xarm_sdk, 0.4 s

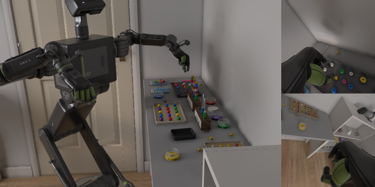R 388 -285 240, 1 1 -100, 99 16 1, 13, tips 17 27 106, 18 67 107, 7 44 74, -10 40 66, -21 39 60. L 164 665 127, 23 -3 -97, 13 -99 6, 8, tips 15 -31 125, 15 -64 126, 6 -43 74, -10 -40 66, -22 -39 59. Base. Camera 1296 -906 660, -66 67 -34, 72 69 -4
right.set_servo_cartesian([388.3, -284.9, 239.8, 179.6, -0.4, 99.1])
right.set_gripper_position(115)
right.move_thumb(17.2, 27.2, 106.5)
right.move_index(17.5, 66.6, 107.5)
right.move_middle(6.6, 43.7, 74.0)
right.move_ring(-9.6, 40.0, 65.9)
right.move_little(-21.4, 38.5, 59.9)
left.set_servo_cartesian([163.5, 665.4, 127.1, 176.2, -13.2, 8.2])
left.set_gripper_position(68)
left.move_thumb(15.2, -30.7, 124.9)
left.move_index(15.3, -63.6, 125.8)
left.move_middle(6.3, -43.2, 74.0)
left.move_ring(-9.6, -40.2, 65.8)
left.move_little(-21.6, -39.3, 59.2)
base.move(0.0, 0.0, 0.0)

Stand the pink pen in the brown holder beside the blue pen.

right.set_servo_cartesian([388.3, -284.7, 239.5, 179.7, -0.4, 99.1])
right.set_gripper_position(116)
right.move_thumb(17.1, 26.6, 106.4)
right.move_index(17.5, 66.6, 107.4)
right.move_middle(6.6, 43.8, 73.6)
right.move_ring(-9.6, 40.6, 65.4)
right.move_little(-21.3, 38.6, 59.9)
left.set_servo_cartesian([116.1, 743.7, 88.7, 173.5, -14.4, 31.9])
left.set_gripper_position(64)
left.move_thumb(15.4, -30.7, 124.9)
left.move_index(15.1, -63.4, 125.8)
left.move_middle(6.1, -43.4, 73.8)
left.move_ring(-9.7, -40.2, 66.0)
left.move_little(-21.3, -39.3, 59.7)
